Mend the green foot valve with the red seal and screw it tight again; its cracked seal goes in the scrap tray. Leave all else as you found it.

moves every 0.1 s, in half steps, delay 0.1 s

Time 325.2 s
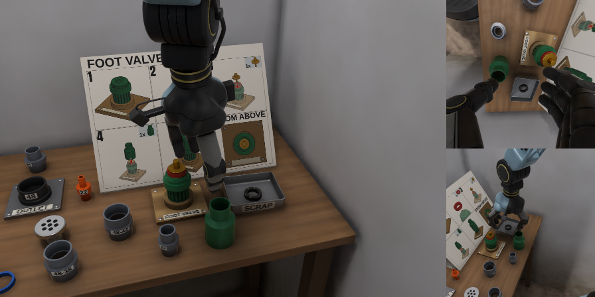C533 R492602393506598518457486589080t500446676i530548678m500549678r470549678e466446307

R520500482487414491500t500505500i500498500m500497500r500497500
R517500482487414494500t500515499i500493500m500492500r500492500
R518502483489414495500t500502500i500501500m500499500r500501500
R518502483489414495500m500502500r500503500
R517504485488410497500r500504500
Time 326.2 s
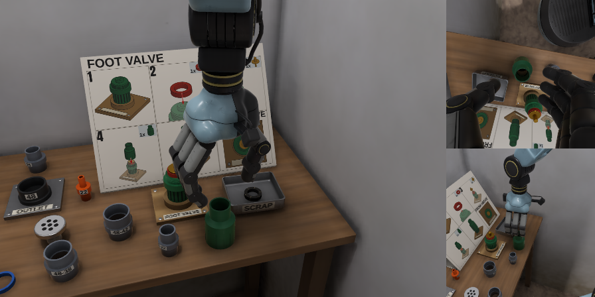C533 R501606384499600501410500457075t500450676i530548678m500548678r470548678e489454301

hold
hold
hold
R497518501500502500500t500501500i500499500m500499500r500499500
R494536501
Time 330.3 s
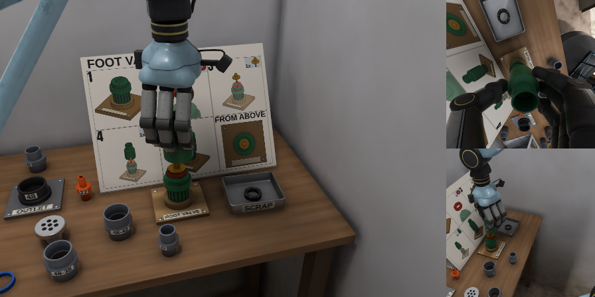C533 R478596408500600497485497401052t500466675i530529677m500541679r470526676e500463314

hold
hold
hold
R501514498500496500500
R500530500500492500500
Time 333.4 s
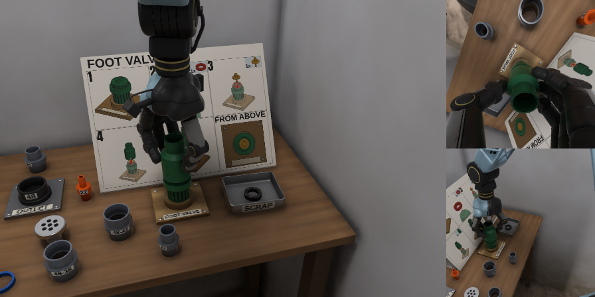C533 R478608408498600503438497578052t500466676i530528677m500541679r470526676e474456325

R497502498500596500500
R497502498500594500500
R497502498499594502500
R496502499499596502500
R496502499500596500500
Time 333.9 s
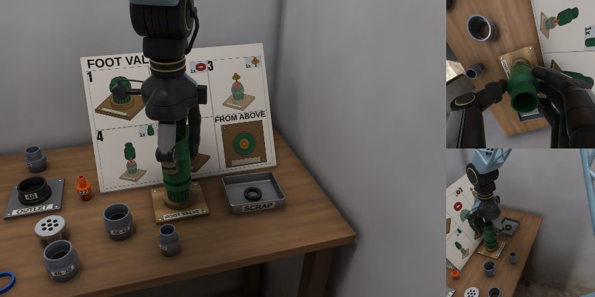C533 R477609407500600503520497598052t500466676i530528677m500541679r470526676e463453328

R496502499498594499500
R496502502500594500500
R496504502500596500500
R496502502500596500500
R498502503497596501500
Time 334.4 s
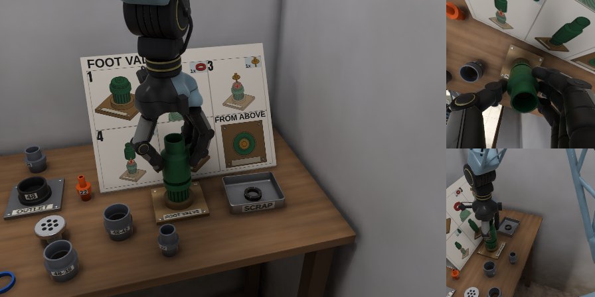C533 R476609408502600502587497549052t500466676i530528677m500541679r470526676e453453331

R498504503499598502500
R498504503500598500500
R498504503500598500500
R499504504498600499500
R499504504497602501500
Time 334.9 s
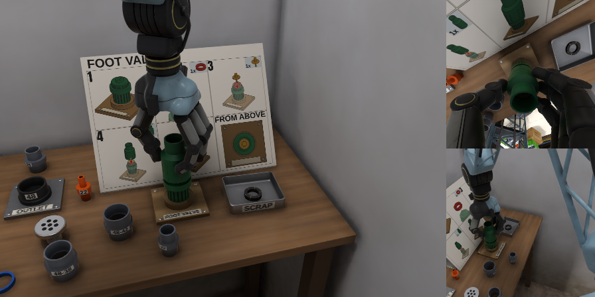C533 R476609409502600499593498464052t500465676i530528677m500540679r470526676e444454335

R501504503500602500500
R502504504500604500500
R502504504500604500500
R503504502499604502500
R503504502499602502500
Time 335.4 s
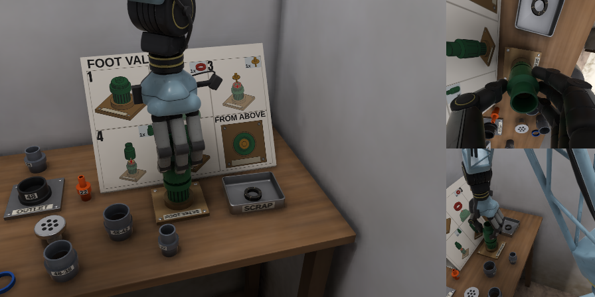C533 R477609409501600498527497404052t500465676i530528677m500540679r470526676e435457340

R503504502497592501500
R502504501498576499500
R500504500500548500500
R500504500
hold
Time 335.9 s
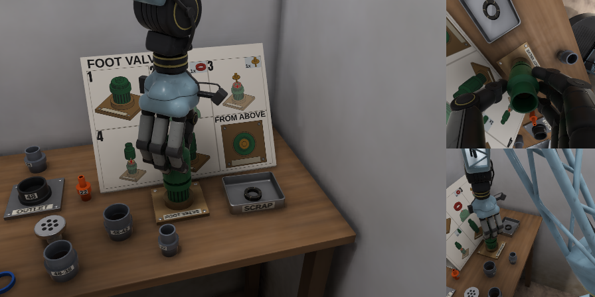C533 R477609410499600498462497407052t500465676i530528677m500540679r470526676e429459343

hold
R499502497503498499500t500506499i500499500m500490498
R501500496504498498500t500501500i500499500m500498500
R501500496504498498500t500499500i500501500m500501500r500501500
hold
R499500497500498500500i500502500m500501500r500502500
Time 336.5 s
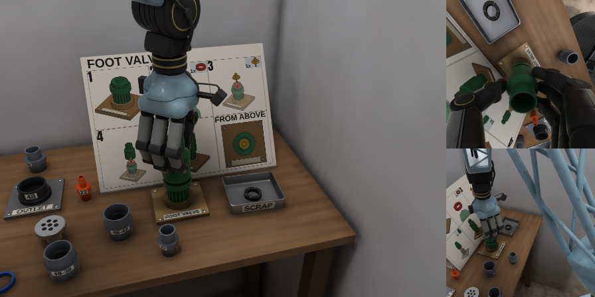C533 R477609409500600500463500407054t500463676i530528677m500541679r470526676e428458342

R499500497500492500500t500500499i500502500m500501500r500502500
R498500499500470500500t500497499i500505500m500504500r500505500
R498500499500444500500t500492500i500510501m500507500r500512501
R499500502500420500500t500489500i500513501m500508499r500515501
R500500500502406501500t500492500m500505499r500512501
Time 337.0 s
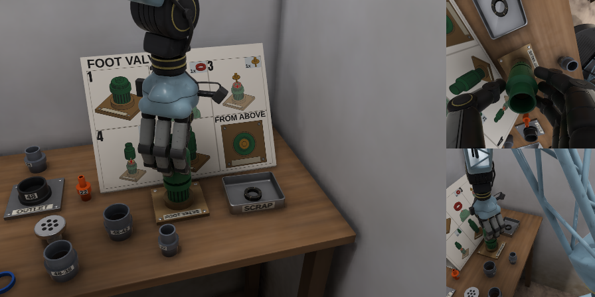C533 R477609409500600500483500401062t500460676i530534677m500545679r470532677e431458341

R500500500502402501500t500497500m500501500
R498498499502400501500m500498500
R497498498503400499500i500502500m500497500
R497498498501400498500
R499500497500400500500m500497500
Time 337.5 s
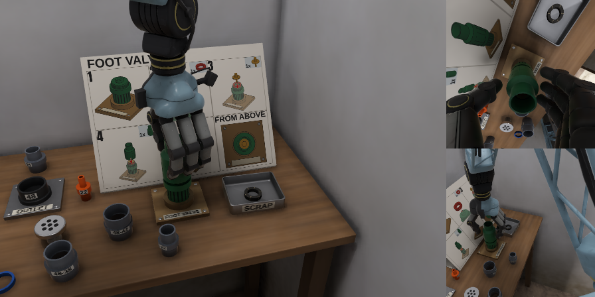C533 R477609409500600500565500424072t500453676i530544678m500548678r470544678e440455337

R500500500500400500500
R501500498502400501500
R499498497502400501500
R499498497500402500500
R501500498500402500500
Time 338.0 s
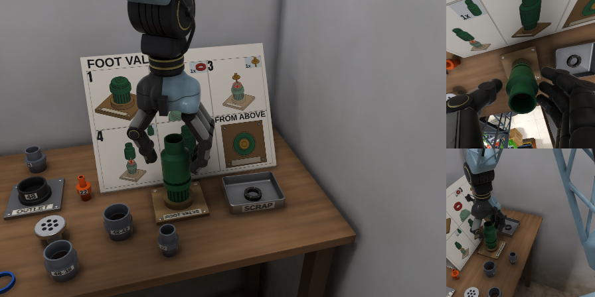C533 R477609409500600500600500504069t500453676i530545678m500545678r470544678e448454334

R502500497500400500500
R502500497500400500500
R501500498500400500500
R501500498499400502500
R504500498499400502500
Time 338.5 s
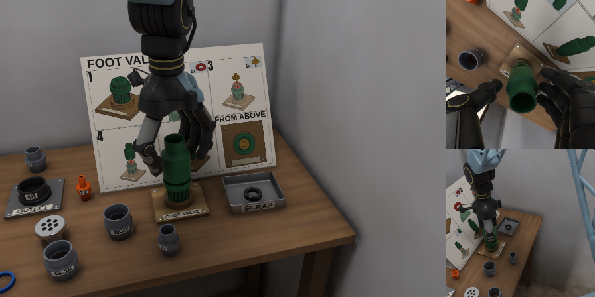C533 R477609408500600500559500581069t500453676i530545678m500545678r470544678e457454331

R504500498500400500500
R503500499500400500500e542504487
R502500501500400500500
R503500502502402501500
R502498501502400501500
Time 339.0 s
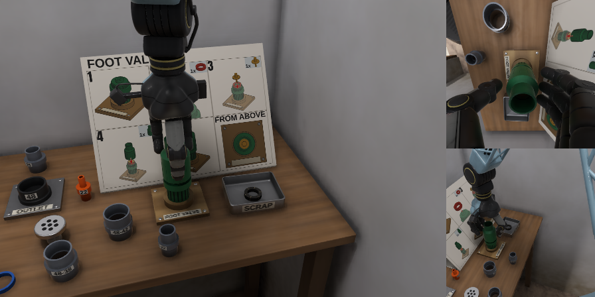C533 R477609408500600500472500596069t500453676i530545678m500545678r470544678e467455328

R502500501500400500500
R502500501500400500500
R502500501500400500500
R502500501500400500500
R502500501500402500500
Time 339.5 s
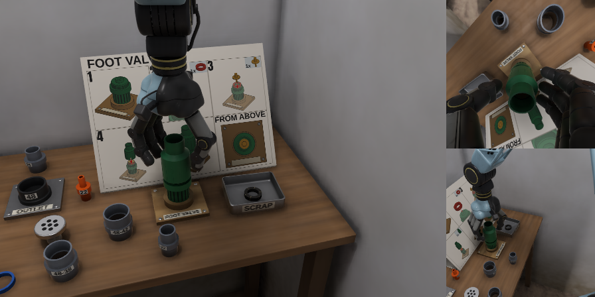C533 R478609408500600500407500537069t500453676i530545678m500545678r470544678e477457326

R501502503500400500500
R499500502500398500500
R499500502500396500500
R499500502500396500500
R499500502500396500500
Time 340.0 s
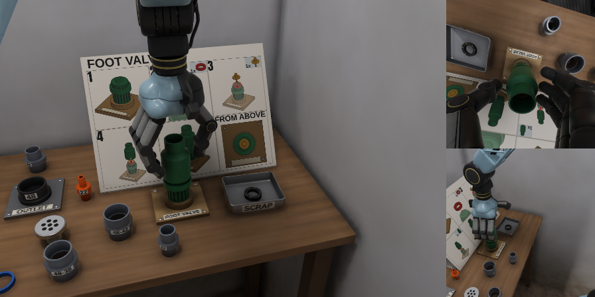C533 R478609409500600500414500449069t500453676i530545678m500545678r470544678e488461323

R499500502500398500500
R497502501500400500500
R497500501500408500500
R498500499500422500500
R500500500500450500500
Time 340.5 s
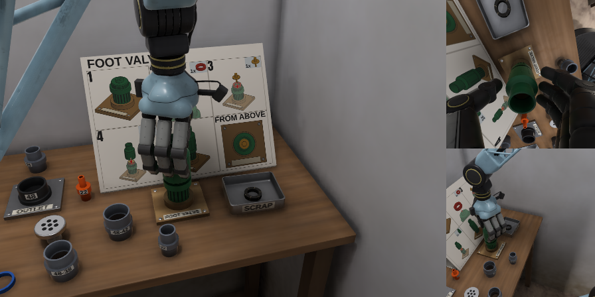C533 R477609409500600500487500401069t500453676i530545678m500545678r470544678e501467320

R500500500500478500500
hold
hold
Rt500501500i500500501m500499500
Rt500504500i500496501m500496500r500496501
R498500499500502500500t500508500i500492500m500492499r500493500
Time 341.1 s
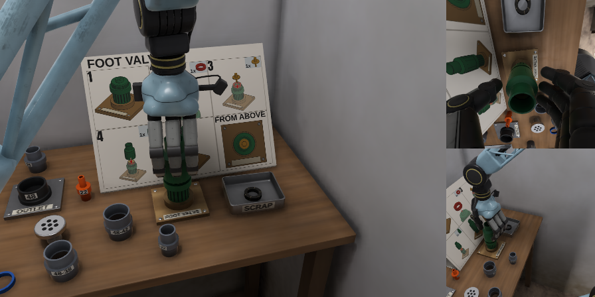C533 R477609409500600500510500401069t500453676i530545678m500545678r470544678e505470320

Rt500510500i500490500m500490500r500490500
R500500500t500512500i500489500m500489500r500489500
R502500501500506500500t500512500i500489500m500501500r500488500
R502500501500530500500t500502499i500500499m500498499r500501500
R501502498500556500500t500505498i500501499m500494498r500502499
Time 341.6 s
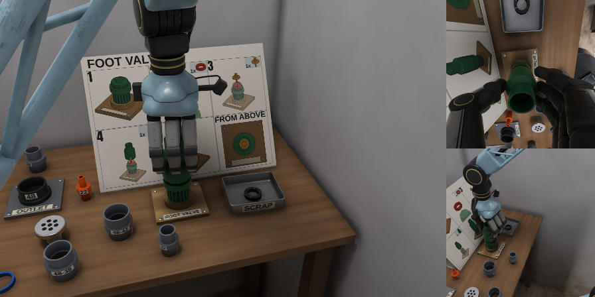C533 R477609409500600500508500400053t500463676i530531678m500540679r470531678e504469320

R502502497500580500500t500510497i500499499m500489498r500500499
R501500498500594500500t500512497r500497499
R501500498500600500500t500513497i500495499m500489499r500495499
R501500498500600500500t500513497m500488498
R502498497500602500500i500497500r500497500
